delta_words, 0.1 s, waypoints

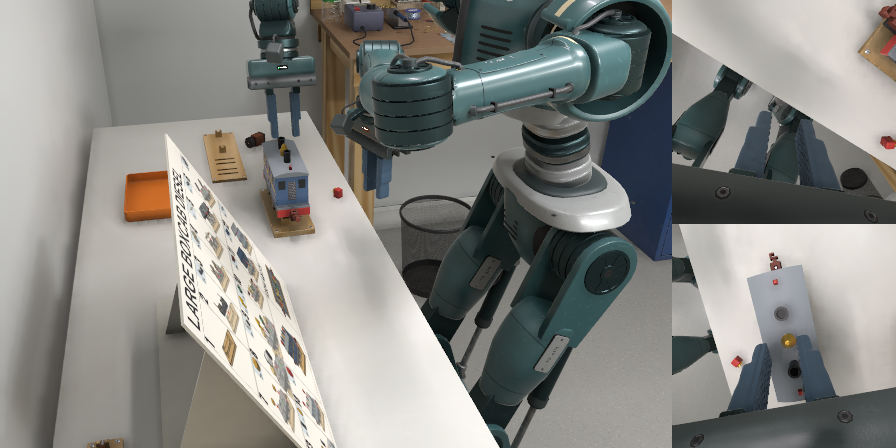R -86 477 1165, 6 97 -25, -97 0 -23, 25. L 67 533 1062, 0 100 0, -55 0 83, 24. Base. Camera 1485, 0 49 87, 100 0 0

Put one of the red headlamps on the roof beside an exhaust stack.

R right 37 up 4 away 9 tipaway 2 cw 6 open 5 L right 0 ccw 1 B500500499
